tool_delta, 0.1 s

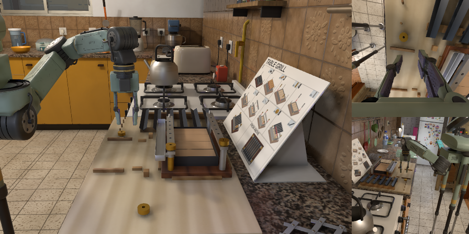R -153 315 861, 0 100 -1, 98 0 18, 38. Base. Camera 401, 0 34 94, 100 -1 0

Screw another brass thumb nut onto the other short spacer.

R528487511501501464500 B500500500
